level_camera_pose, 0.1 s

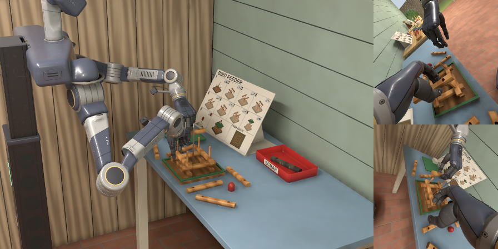R -33 866 1722, 4 100 9, 23 -9 97, 37, tips 15 21 125, 23 72 125, 6 73 126, -10 40 66, -21 39 60. L -8 869 1905, 4 100 -9, -42 10 90, 17, tips 16 -29 124, 24 -61 125, 7 -60 126, -10 -43 56, -22 -42 51. Base. Camera 1021, 0 40 92, 100 -1 0
R492716680504600509523491597037t500500500i500500500m500500500r500500500l500500500 L498717726504600491458510590017t500500500i500500500m500500500r500500500l500500500 B500500500

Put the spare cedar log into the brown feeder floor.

R496720677501600509506491599037m500501500 L498719726504600491458510590002t502480493i498511496m499510496l501501501
